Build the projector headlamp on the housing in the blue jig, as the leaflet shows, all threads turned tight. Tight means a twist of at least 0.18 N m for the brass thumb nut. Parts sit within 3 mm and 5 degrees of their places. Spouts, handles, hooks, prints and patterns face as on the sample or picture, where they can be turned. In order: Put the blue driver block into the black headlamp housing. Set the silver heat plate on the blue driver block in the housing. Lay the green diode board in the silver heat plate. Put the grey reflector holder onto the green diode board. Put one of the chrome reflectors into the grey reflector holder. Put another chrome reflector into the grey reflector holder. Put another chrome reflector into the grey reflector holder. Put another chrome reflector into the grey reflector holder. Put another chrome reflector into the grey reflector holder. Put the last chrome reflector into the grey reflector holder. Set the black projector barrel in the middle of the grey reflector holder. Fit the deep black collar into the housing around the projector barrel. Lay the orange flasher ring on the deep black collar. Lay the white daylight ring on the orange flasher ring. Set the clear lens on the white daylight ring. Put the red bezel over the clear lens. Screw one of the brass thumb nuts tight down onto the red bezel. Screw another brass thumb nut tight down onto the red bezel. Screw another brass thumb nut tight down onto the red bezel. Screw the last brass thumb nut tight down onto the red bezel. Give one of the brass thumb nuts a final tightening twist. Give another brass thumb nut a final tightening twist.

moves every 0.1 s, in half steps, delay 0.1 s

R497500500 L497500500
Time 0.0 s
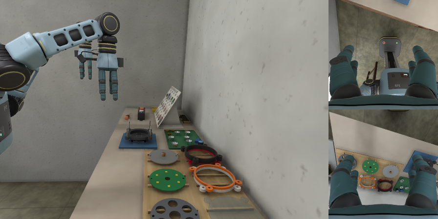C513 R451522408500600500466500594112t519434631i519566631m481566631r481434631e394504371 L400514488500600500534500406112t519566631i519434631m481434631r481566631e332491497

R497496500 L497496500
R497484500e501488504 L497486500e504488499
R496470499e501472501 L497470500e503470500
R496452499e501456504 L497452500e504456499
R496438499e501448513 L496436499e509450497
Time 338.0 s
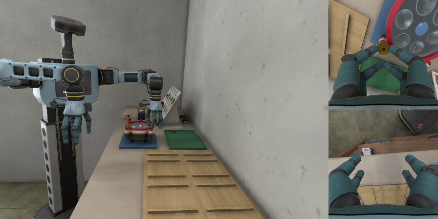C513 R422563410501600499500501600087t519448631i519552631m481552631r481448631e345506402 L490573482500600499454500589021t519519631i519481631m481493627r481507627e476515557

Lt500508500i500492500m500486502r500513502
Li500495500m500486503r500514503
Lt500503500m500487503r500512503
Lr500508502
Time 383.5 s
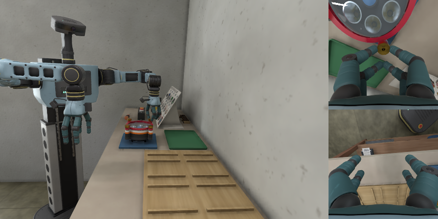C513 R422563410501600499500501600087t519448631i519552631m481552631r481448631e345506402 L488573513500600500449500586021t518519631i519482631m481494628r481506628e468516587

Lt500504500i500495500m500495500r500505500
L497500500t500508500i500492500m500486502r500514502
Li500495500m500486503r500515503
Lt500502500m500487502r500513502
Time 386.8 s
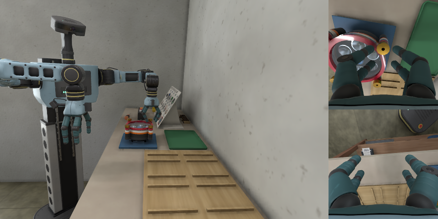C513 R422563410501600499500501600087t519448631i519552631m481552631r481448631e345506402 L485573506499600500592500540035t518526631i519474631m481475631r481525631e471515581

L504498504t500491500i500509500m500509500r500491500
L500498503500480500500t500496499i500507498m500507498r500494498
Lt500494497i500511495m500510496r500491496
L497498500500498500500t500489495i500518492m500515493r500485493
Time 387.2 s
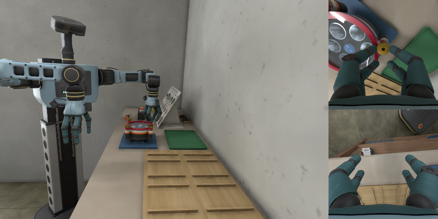C513 R422563410501600499500501600087t519448631i519552631m481552631r481448631e345506402 L487573507500600500576500565021t518519631i519482631m481485630r481516630e471516582

hold
Lt500487496i500519493m500511496r500489496
Lm500507497
hold
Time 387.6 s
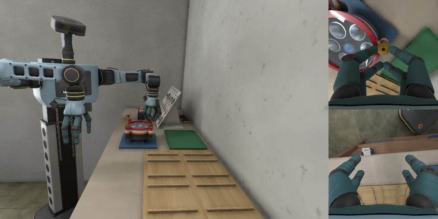C513 R422563410501600499500501600087t519448631i519552631m481552631r481448631e345506402 L487573507500600500576500565018t518518630i519483631m481494627r481506627e471516582

Li500519492
L497498500
hold
L497498500500506500500
L492498497500536500500e502490493
L487498496500572500500e503494492
L480498494500608500500e503494489
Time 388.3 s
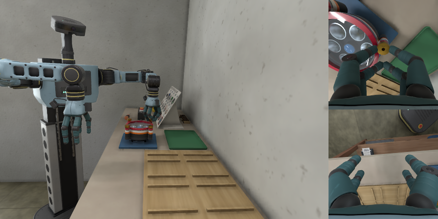C513 R422563410501600499500501600087t519448631i519552631m481552631r481448631e345506402 L486573506500600500582500558018t518517631i519483631m481494627r481506627e471515582

L476500495500634500500
L475498500500648500500
L473498504500654500500
L474498508501656499500
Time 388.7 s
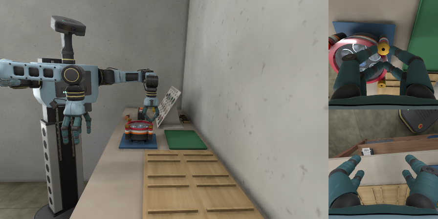C513 R422563410501600499500501600087t519448631i519552631m481552631r481448631e345506402 L483573506499600500600501501018t518517631i519483631m481494627r481506627e471515581

L477500514501656499500
L481498518500656500500e494498511
L484498521500656500500
L490498524500658500500
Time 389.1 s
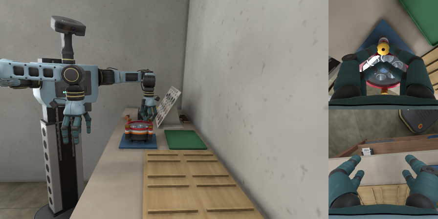C513 R422563410501600499500501600087t519448631i519552631m481552631r481448631e345506402 L480573507500600500567500425018t518517631i519483631m481494627r481506627e470516583

L494500525500658500500
L500498525500658500500
L505498526500658500500
L510498521501658499500
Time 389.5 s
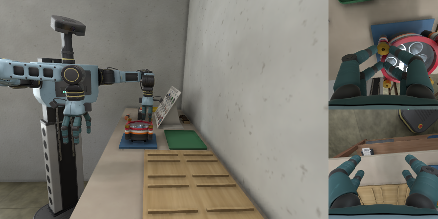C513 R422563410501600499500501600087t519448631i519552631m481552631r481448631e345506402 L479573511500600500487500401018t518517631i519483631m481494627r481506627e469516587

L515498519501658499500
L520498514501656499500e496498507
L521500510500656500500e496496504
L523500506500656500500e499494501
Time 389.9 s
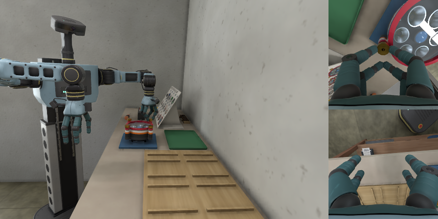C513 R422563410501600499500501600087t519448631i519552631m481552631r481448631e345506402 L481573515500600500411500455018t518517631i519483631m481494627r481506627e467516590

L523498500500658500500
L523498495500658500500
L520498489500656500500
L517498486500646500500
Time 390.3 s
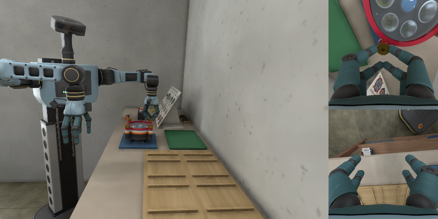C513 R422563410501600499500501600087t519448631i519552631m481552631r481448631e345506402 L485573515500600500404500528018t518517631i519483631m481494627r481506627e467516590

L513498485500628500500t500491497i500515495m500505498r500495498
L506498489501588499500t500497499i500505498m500502499r500498499
L502498493501550499500t500501500i500499500m500499500r500501500
Lt500503500i500497500m500497500r500503500
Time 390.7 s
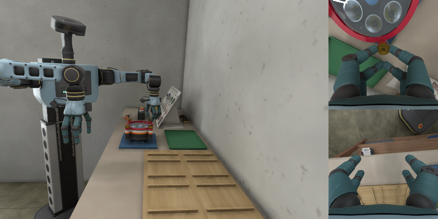C513 R422563410501600499500501600087t519448631i519552631m481552631r481448631e345506402 L488573513500600500446500584019t518518631i519482631m481494627r481506627e468516587

Lt500505500i500495500m500495500r500505500
Lt500508500i500492500m500487502r500513502
Lt500506500i500494500m500486503r500514503
Lt500502500i500497500m500487503r500512503
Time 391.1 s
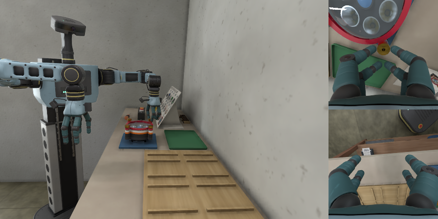C513 R422563410501600499500501600087t519448631i519552631m481552631r481448631e345506402 L488573512500600500454500589032t518525631i519476631m481486628r481514628e469516587

Lr500508502
Lm500495501
Lr500503501
hold
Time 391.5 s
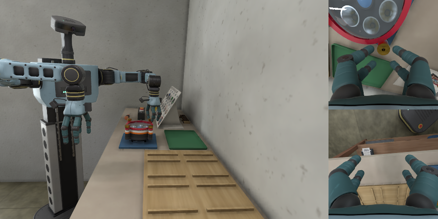C513 R422563410501600499500501600087t519448631i519552631m481552631r481448631e345506402 L488573512500600500454500589035t518525631i519474631m481475631r481524631e469516587

hold
L494500506499464499500
L490500510499426499500
L486498514499388499500e493496513
L480498514499364501500e493494510
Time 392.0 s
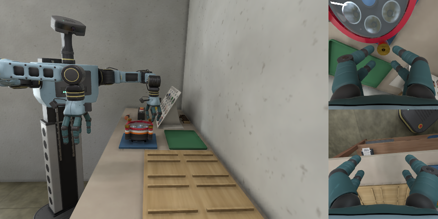C513 R422563410501600499500501600087t519448631i519552631m481552631r481448631e345506402 L487573513500600500441500581035t518525631i519474631m481475631r481525631e468517587

L477498511499352501500
L474500508499346501500
L473498501500344500500
L473498498500344500500
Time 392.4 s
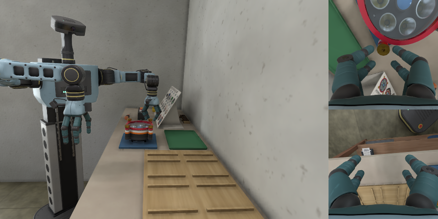C513 R422563410501600499500501600087t519448631i519552631m481552631r481448631e345506402 L484573515500600500402500518035t518525631i519474631m481475631r481525631e467516590

L475498491500342500500
L478498488500342500500
L480500483500342500500e509496480
L483500480500344500500e510492479
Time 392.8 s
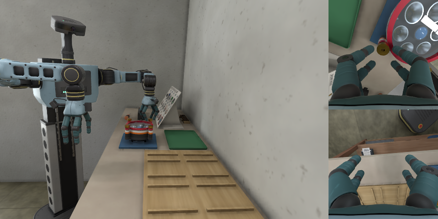C513 R422563410501600499500501600087t519448631i519552631m481552631r481448631e345506402 L481573514500600500422500437035t518525631i519474631m481475631r481525631e467517589

L489498477500344500500
L495498477499342499500
L499498476499342499500
L505498476500342500500
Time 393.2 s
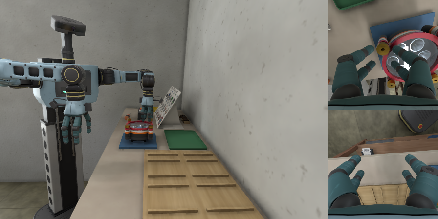C513 R422563410501600499500501600087t519448631i519552631m481552631r481448631e345506402 L479573510500600500497500400035t518525631i519474631m481475631r481525631e469516586

L510498479500344500500e510494473
L513500482500344500500
L517500486499344499500
L520498492499342499500
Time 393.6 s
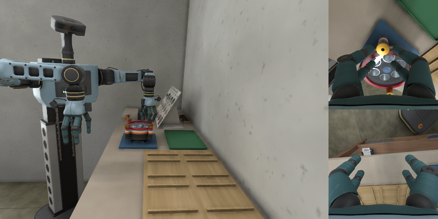C513 R422563410501600499500501600087t519448631i519552631m481552631r481448631e345506402 L481573506500600500580501441035t518525631i519474631m481475631r481525631e471515582

L523498498500342500500
L521498502500344500500
L520498506500356500500e500494497
L515498507500372500500t500494500i500506500m500505501r500494500
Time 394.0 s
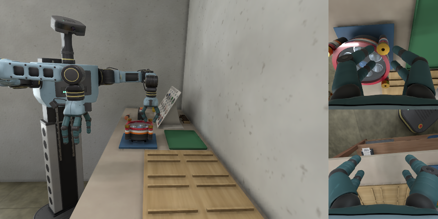C513 R422563410501600499500501600087t519448631i519552631m481552631r481448631e345506402 L484573506499600500599500512035t518525631i519474631m481475631r481525631e471516581

L511498506500412500500t500488500i500512500m500511501r500488500
L504498504500450500500t500493500i500506500m500506500r500494500
Lt500496499i500507498m500507498r500492498
Lt500493496i500512495m500511495r500489495
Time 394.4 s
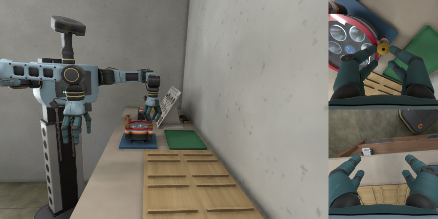C513 R422563410501600499500501600087t519448631i519552631m481552631r481448631e345506402 L487573507499600500577501564021t518519632i519481632m481482631r481517631e471515582

Lt500488495i500519492m500517493r500483492
Lm500514494
L497498500t501487496i500519493m500510496r500490496
hold
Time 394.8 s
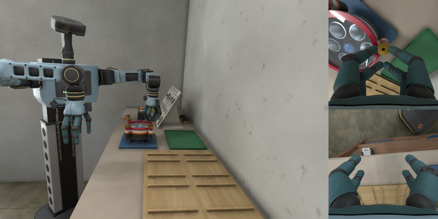C513 R422563410501600499500501600087t519448631i519552631m481552631r481448631e345506402 L487573507499600500576500565019t518518630i519483630m481494627r481506626e471515582

hold
L492498497500536500500i500519492
L486500494500574500500
L480500494500612500500
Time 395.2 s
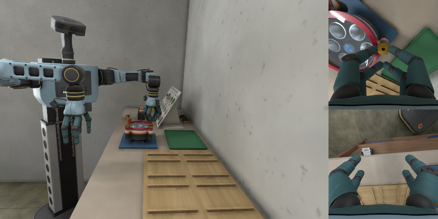C513 R422563410501600499500501600087t519448631i519552631m481552631r481448631e345506402 L487573507499600500578501563018t519517631i519483631m481494627r481506627e471515582

L476500495500636500500
L475500500500648500500
L473498504500654500500e499498504
L474498511500656500500e497496506
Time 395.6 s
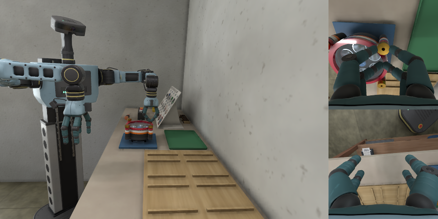C513 R422563410501600499500501600087t519448631i519552631m481552631r481448631e345506402 L483573506499600500600501490018t519517631i519483631m481494627r481505627e471516581

L477500514500656500500
L481500518500656500500
L486500522500656500500
L490500524500658500500
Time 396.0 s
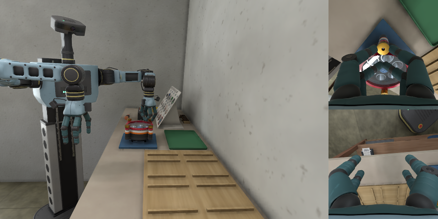C513 R422563410501600499500501600087t519448631i519552631m481552631r481448631e345506402 L480573507500600500566501425018t519517630i519483631m481494627r481505627e470515583

L494500525500658500500
L500498525500658500500
L507500524500656500500e488498520
L511500523500656500500
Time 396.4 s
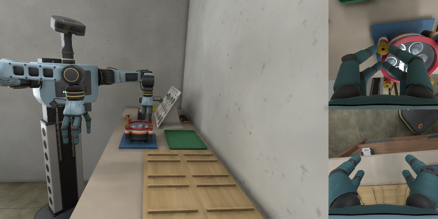C513 R422563410501600499500501600087t519448631i519552631m481552631r481448631e345506402 L479573512500600500476500403018t519517630i519483631m481494627r481505627e468516588

L515498519500658500500t499488496i501520492
L520498514500658500500i501520492
L521500510500658500500i502520492
L524500505500658500500i502519492
